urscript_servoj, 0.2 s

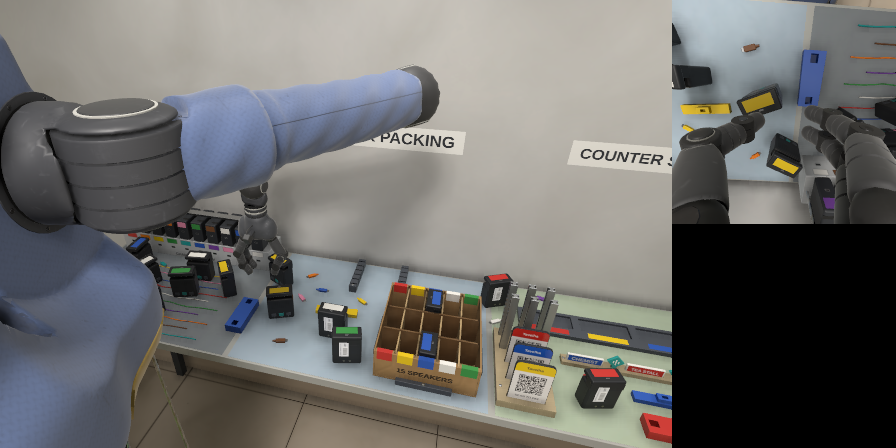R joints 88 44 -113 114 -68 -11 82, 631 -237 169, -1 0 -100, 23 97 0, 50, tips 0 -37 177, 15 36 179, -15 36 179. Torso joints 923. Base. Camera -378 -494 923, 86 4 -51, 4 -100 -1
servoj([1.5294, 0.7718, -1.9802, 1.9935, -1.1841, -0.1994, 1.4250])
rq_move(171)
set_thumb([0.000, -0.037, 0.177])
set_index([0.015, 0.036, 0.179])
set_middle([-0.015, 0.036, 0.179])
set_torso([0.923])
set_base([0.000, 0.000, 0.0000])

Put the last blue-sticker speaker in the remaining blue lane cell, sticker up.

servoj([1.5194, 0.6604, -1.9540, 1.9257, -1.1937, -0.1785, 1.4746])
set_middle([-0.015, 0.036, 0.178])
set_base([0.000, 0.000, -0.0001])
